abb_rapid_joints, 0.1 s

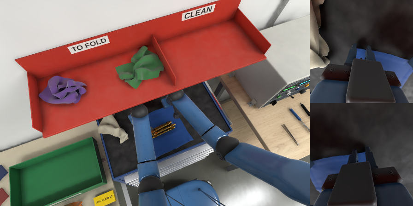R joints -16 30 63 -4 -78 13, 655 -67 18, 27 1 -96, 5 -100 0, 26. L joints -11 25 72 -6 -82 20, 638 125 19, 28 4 -96, 15 -99 0, 28. Torso joints 841. Base. Camera 238 157 991, 42 -14 -90, -37 -93 -2
T_ROB_R: MoveAbsJ [-15.8,30.5,63.0,-3.7,-78.1,13.2], vmax, fine, tool0;
T_ROB_R: g_MoveTo 25.6;
T_ROB_L: MoveAbsJ [-11.4,24.9,72.0,-5.7,-81.7,20.3], vmax, fine, tool0;
T_ROB_L: g_MoveTo 28.4;
Set_torso [840.9];
Set_base [0.0,0.0,0.0];

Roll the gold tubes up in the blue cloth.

T_ROB_R: MoveAbsJ [-15.7,31.0,61.1,-3.6,-76.8,13.1], vmax, fine, tool0;
T_ROB_L: MoveAbsJ [-11.4,25.2,71.3,-5.7,-81.4,20.4], vmax, fine, tool0;
